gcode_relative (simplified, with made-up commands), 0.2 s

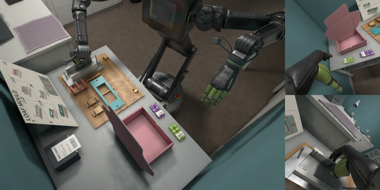R 511 -294 68, -3 -7 -100, -15 -99 7, 21, tips 15 29 124, 24 64 125, 6 65 125, -10 41 62, -22 40 56. L 345 441 289, 0 0 -100, -100 0 0, 96, tips 15 12 123, 21 -106 124, 4 -106 125, -13 -107 122, -28 -104 102. Base. Camera 874 468 942, -43 -31 -85, -63 78 3

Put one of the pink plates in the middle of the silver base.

T1 G91 G1 X0.3 Y0.4 Z14.7 A0.0 B0.0 C0.0 S18.2
T1 M100 (thumb) 0.4 3.1 -0.6
T1 M100 (index) -0.6 -1.4 -0.1
T1 M100 (middle) 0.0 -1.8 0.0
T1 M100 (ring) 0.1 -1.1 3.2
T1 M100 (little) 0.0 -0.4 2.2
